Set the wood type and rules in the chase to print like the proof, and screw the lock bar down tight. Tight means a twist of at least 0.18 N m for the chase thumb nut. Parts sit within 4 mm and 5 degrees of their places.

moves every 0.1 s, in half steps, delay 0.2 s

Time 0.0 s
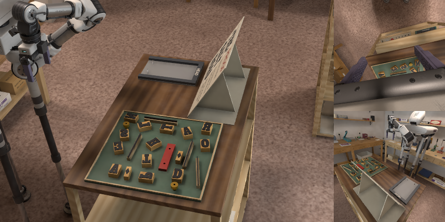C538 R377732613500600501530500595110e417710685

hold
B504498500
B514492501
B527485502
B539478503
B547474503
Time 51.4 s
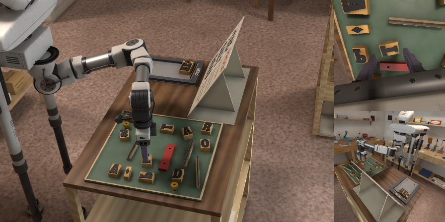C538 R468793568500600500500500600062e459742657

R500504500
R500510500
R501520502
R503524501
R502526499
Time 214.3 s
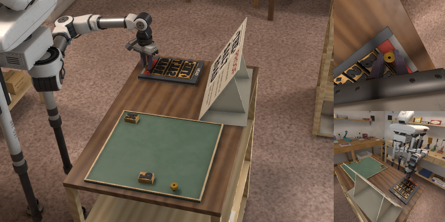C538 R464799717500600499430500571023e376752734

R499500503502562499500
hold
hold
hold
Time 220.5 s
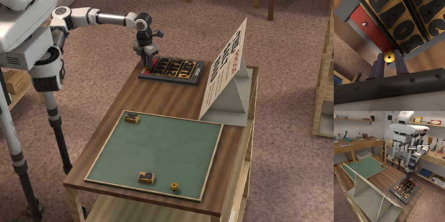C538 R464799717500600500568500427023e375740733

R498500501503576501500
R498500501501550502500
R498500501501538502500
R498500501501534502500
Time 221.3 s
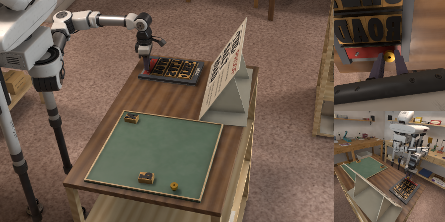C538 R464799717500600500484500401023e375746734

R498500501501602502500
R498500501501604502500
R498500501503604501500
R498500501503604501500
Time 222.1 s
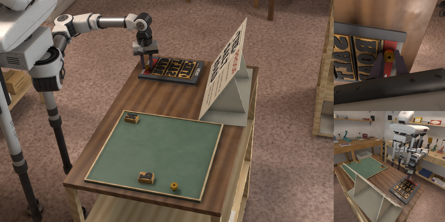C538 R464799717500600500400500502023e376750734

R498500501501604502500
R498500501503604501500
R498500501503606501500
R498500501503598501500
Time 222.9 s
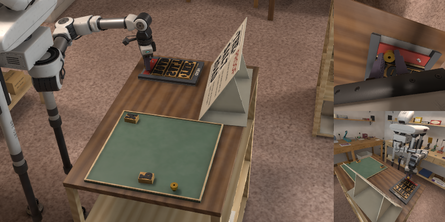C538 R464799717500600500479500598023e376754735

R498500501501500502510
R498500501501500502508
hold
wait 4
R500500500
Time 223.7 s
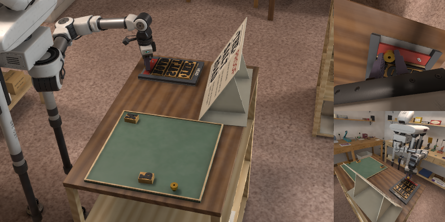C538 R464799717500600500480500598026e376754735

R500500500500474500500
R500500500500430500500e500500500
R500498500500398500500
R500498500499388498500
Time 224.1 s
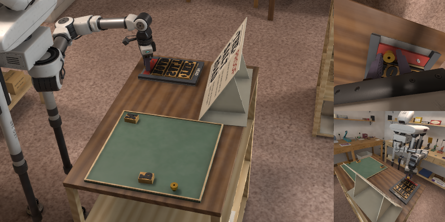C538 R463799717500600500473500596031e376754735

R500500500499388498500
R500500500500388500500
R500500500500388500500
R500500500499388498500
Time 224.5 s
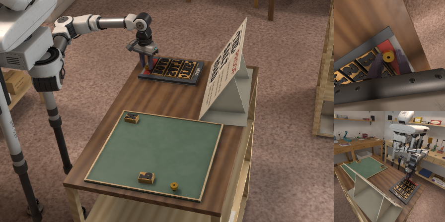C538 R463799717500600500413500549031e376752734

R500500500499388498500e500498500
R500500500497388499500
R502500499497388499500
R500500500500386500500
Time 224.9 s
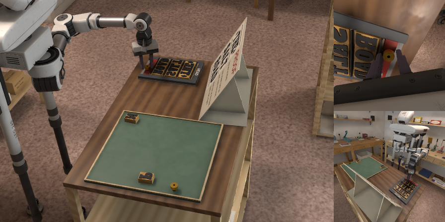C538 R463799717500600501405500468031e376750734

R500500500500386500500
R500500500499388498500
R500500500499388498500
R499500498500388500500
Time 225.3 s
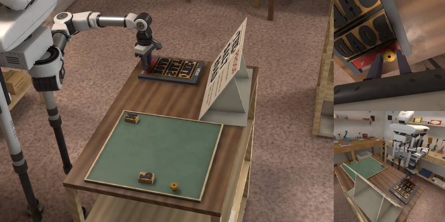C538 R463799717500600500461500408031e376747734

R500500500500388500500
R500500500499388498500
R500500500499388498500
R500498500499388498500
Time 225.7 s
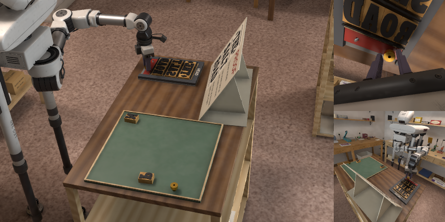C538 R463799717500600501542501409031e375743733

R500500500499386498500
R500500500498386501500e500484496
R500500500498388501500
R502500499500388500500
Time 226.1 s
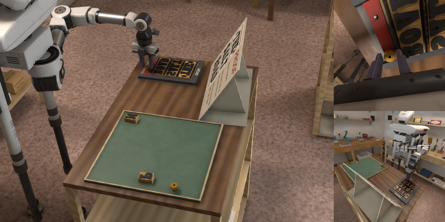C538 R463799717500600501596500471031e375738732

R500500500499388498500
R500500500499388498500
R500498500500412500500
R500500500500458500500
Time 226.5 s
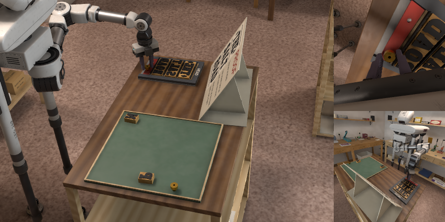C538 R463799717500600500586500551031e375733731

R500500500
hold
R500500500500500500486
R500500500
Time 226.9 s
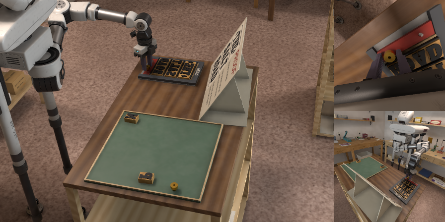C538 R463799717500600500559500581031e375730730

hold
hold
hold
hold
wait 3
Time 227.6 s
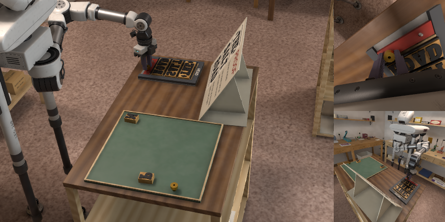C538 R463799717500600500559500581024e375730730

hold
R500500500500546500490e501518506
R500500500501592502500
R500500500501610502500
R500500500500612500500
R500500500500614500500
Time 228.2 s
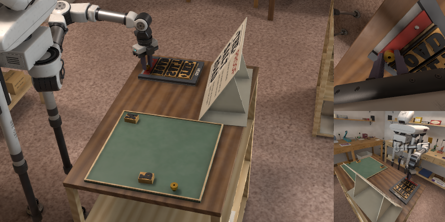C538 R463799717500600500582500557024e375733731

R498500501500614500500
R498500501500612500500
R498500501503612501500
R498500501503612501500
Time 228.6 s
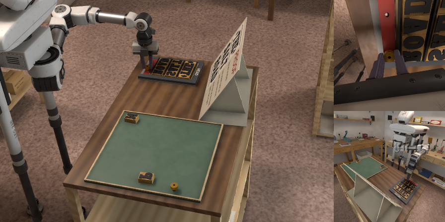C538 R464799717500600500597500477023e375738732

R498500501501612502500e498526505
R498500501501612502500
R498500501501612502500
R498500501501612502500
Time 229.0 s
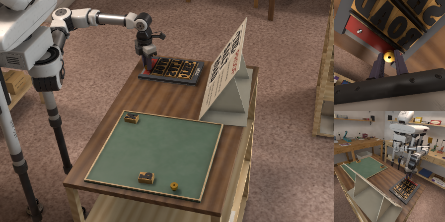C538 R464799717500600500548500412023e375743733

R498500501503612501500
R496500502503612501500
R496500502503614501500
R496500502503614501500
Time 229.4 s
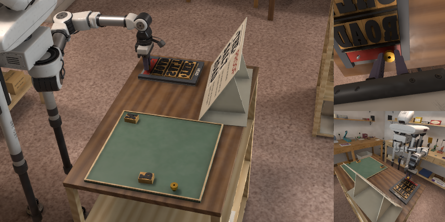C538 R464799717500600500467500405023e375747734

R496500502503612501500
R496500502503612501500
R497500504503612501500
R499500503503612501500
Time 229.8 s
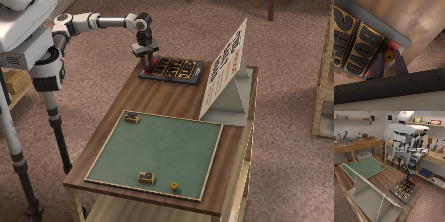C538 R464799717500600499408500461023e376750734

R499500503503612501500
R499500503503612501500
R499500503503612501500
R499500503503614501500
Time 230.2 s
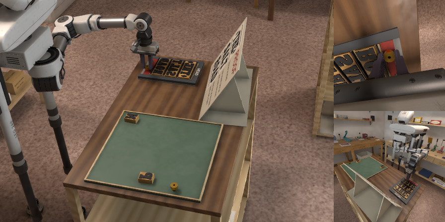C538 R464799717500600499409500542023e376752734

R499500503503606501500
R499500503503566501500
R499500503502524499500
hold
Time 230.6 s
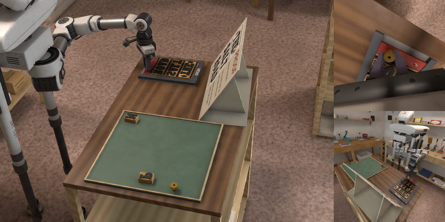C538 R464799717500600499469500595023e376754735

hold
R499500503503498501510
R499500503503498501508
hold
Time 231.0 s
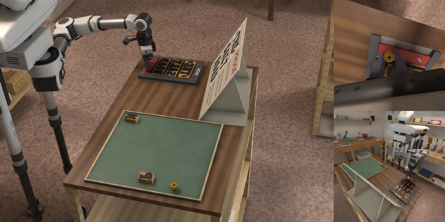C538 R464799717500600500480500598023e376754735

hold
R499500498500492500500
R499500498499454498500
R500500500499412498500e500502500
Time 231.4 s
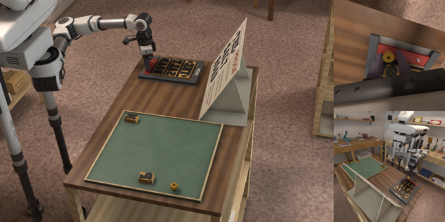C538 R463799717500600501479499598031e376754735

R500500500500392500500
R502500499498388501500
R502500499499386498500
R501498502499386498500
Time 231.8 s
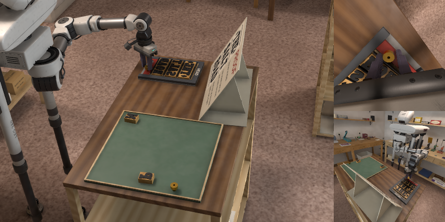C538 R463799717500600501425499566031e376754735

R498500501499388498500
R500500500498388501500
R500500500498388501500
R500500500499388498500
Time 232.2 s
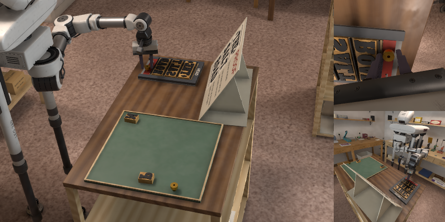C538 R463799717500600501401500488031e376751734

R500500500499388498500
R500500500500388500500
R502500499500388500500e497490499
R499500498499388498500
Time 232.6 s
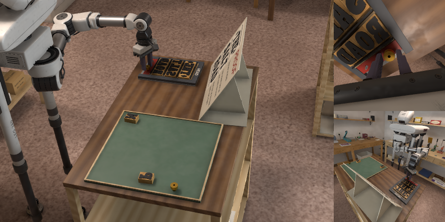C538 R463799717500600500443500418031e375748734

R500500500499386498500
R500500500500386500500
R500500500500388500500
R500500500499388498500
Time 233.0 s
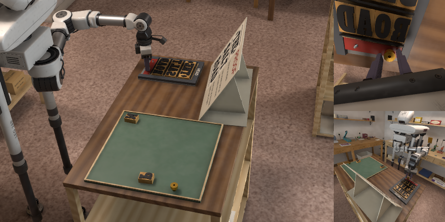C538 R463799717500600500523500403031e375745734

R500498500499388498500
R500498500499388498500e501488497
R500500500499388498500
R500500500497388499500
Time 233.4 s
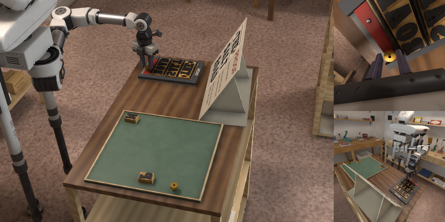C538 R463799717500600501587500451031e375740733

R500500500498388501500
R500500500500386500500
R502500499500386500500
R500500500499396498500
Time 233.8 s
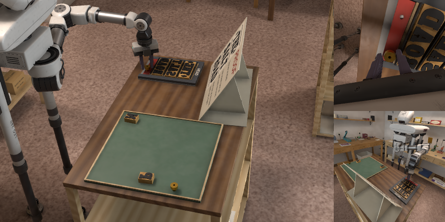C538 R463799717500600500595500532031e375737732

R500500500499434498500
hold
hold
R500500500500500500486
